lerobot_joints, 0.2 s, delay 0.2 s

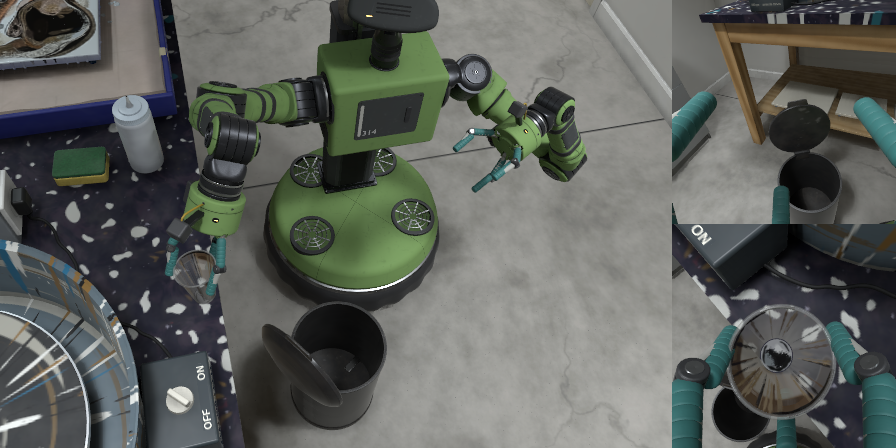R joints 141 40 -111 48 -96 99 6, 559 -470 966, 44 -38 -81, -22 -92 31, 69. L joints 58 40 -10 131 -89 71 34, 415 68 900, 43 -88 -18, -81 -47 36, 102. Torso joints 339. Camera 1040 -416 1825, -51 18 -84, 24 97 6
{"right_j1.pos": 140.8, "right_j2.pos": 39.7, "right_j3.pos": -110.8, "right_j4.pos": 47.9, "right_j5.pos": -95.8, "right_j6.pos": 98.9, "right_j7.pos": 5.5, "right_grip.pos": 68, "left_j1.pos": 58.4, "left_j2.pos": 40.3, "left_j3.pos": -9.7, "left_j4.pos": 131.4, "left_j5.pos": -89.4, "left_j6.pos": 71.4, "left_j7.pos": 33.8, "left_grip.pos": 100, "t1.pos": 338.7}

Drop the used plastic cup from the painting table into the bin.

{"right_j1.pos": 142.6, "right_j2.pos": 42.5, "right_j3.pos": -107.4, "right_j4.pos": 75.9, "right_j5.pos": -93.2, "right_j6.pos": 102.3, "right_j7.pos": 32.8, "right_grip.pos": 66, "left_j1.pos": 58.4, "left_j2.pos": 40.3, "left_j3.pos": -9.7, "left_j4.pos": 131.3, "left_j5.pos": -89.4, "left_j6.pos": 71.4, "left_j7.pos": 33.8, "left_grip.pos": 100, "t1.pos": 338.6}
